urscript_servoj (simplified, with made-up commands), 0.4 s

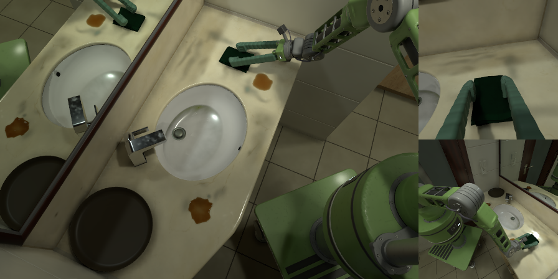R joints 6 75 83 113 46 24, 847 127 839, 59 60 -54, 71 -71 -1, 61. Torso joints 100. Camera 142 559 1824, 36 -17 -92, -37 -93 3
servoj([0.1075, 1.3096, 1.4507, 1.9787, 0.7968, 0.4267])
rq_move(143)
set_torso([0.100])

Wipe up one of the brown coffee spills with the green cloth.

servoj([0.1084, 1.3309, 1.4340, 1.9819, 0.7982, 0.4217])
